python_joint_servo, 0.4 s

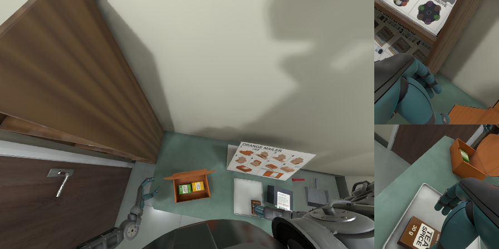R joints -1 71 -115 81 56 46 -40, -100 -418 898, 1 1 -100, 35 94 1, 72, tips 15 3 125, 21 90 126, 4 90 125, -13 91 122. L joints -11 63 -78 106 83 51 23, 192 179 1008, 31 -81 -50, -93 -37 1, 36, tips 15 -21 125, 21 -72 125, 4 -73 125, -13 -73 122. Torso joints 671. Base. Head -12 69. Camera 215 -12 1809, 35 -8 -93, -21 -98 0
right.servo_j([-0.016, 1.235, -2.003, 1.414, 0.986, 0.798, -0.693])
right.gripper.move(0.072)
right.move_thumb(0.015, 0.003, 0.125)
right.move_index(0.021, 0.090, 0.126)
right.move_middle(0.004, 0.090, 0.125)
right.move_ring(-0.013, 0.091, 0.122)
left.servo_j([-0.193, 1.091, -1.361, 1.855, 1.449, 0.886, 0.407])
left.gripper.move(0.036)
left.move_thumb(0.015, -0.021, 0.125)
left.move_index(0.021, -0.072, 0.125)
left.move_middle(0.004, -0.073, 0.125)
left.move_ring(-0.013, -0.073, 0.122)
torso.move(0.671)
base.move(0.000, 0.000, 0.000)
head.move(-0.211, 1.201)

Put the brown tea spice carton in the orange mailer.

right.servo_j([-0.049, 1.056, -1.984, 1.164, 0.981, 0.835, -0.598])
right.move_thumb(0.015, 0.004, 0.125)
right.move_index(0.021, 0.090, 0.125)
right.move_ring(-0.013, 0.090, 0.122)
